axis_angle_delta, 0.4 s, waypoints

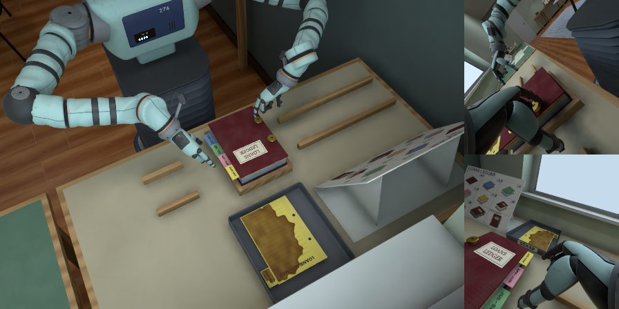R 532 -40 907, 0 50 -87, 100 0 0, 51, tips 13 -4 105, 12 82 106, 5 37 62. L 457 205 875, 0 0 -100, -8 100 0, 49, tips 13 1 105, 16 -84 105, 5 -36 62. Base. Camera 1136 -219 1809, -52 22 -83, 46 89 -5

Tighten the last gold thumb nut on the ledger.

right position: 0.2 0.1 -0.1; rotation: -0.67 0.72 -0.17 0.1; gripper: 5.0; thumb: 0.0 0.0 0.0; index: 0.0 -0.1 0.0; middle: 0.0 0.0 0.0
left position: 2.1 0.7 -0.2; rotation: 0.34 0.41 0.85 0.2; gripper: 4.3; thumb: 0.0 0.0 0.0; index: -0.4 1.1 0.1; middle: 0.0 0.0 -0.1
base: 0.0 0.0 0.0
